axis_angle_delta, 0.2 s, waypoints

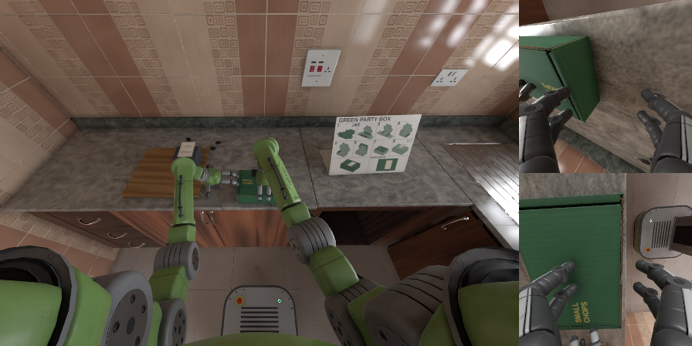R 534 -20 966, 1 0 -100, -100 4 -1, 86, tips 19 -51 147, 18 51 147, -18 50 146, -18 -51 147. L 588 160 944, 33 -46 -83, 12 89 -45, 99, tips 18 58 147, 18 -57 147, -18 -58 147, -18 58 147. Base. Head 0 52. Camera 108 1 1633, 62 0 -79, 0 -100 0

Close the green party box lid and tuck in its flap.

right position: 0.0 0.0 -0.6; rotation: -0.10 0.99 0.06 0.5; gripper: 8.5; thumb: 0.0 0.0 0.0; index: 0.0 -0.1 0.0; middle: 0.0 0.0 0.0; ring: 0.0 0.0 0.0
left position: 0.0 0.0 -0.2; rotation: 0.92 0.22 0.32 0.2; gripper: 9.6; thumb: 0.0 -0.1 0.0; index: 0.0 0.3 0.0; middle: 0.0 0.0 0.0; ring: 0.0 0.0 0.0
base: 0.0 0.0 0.0
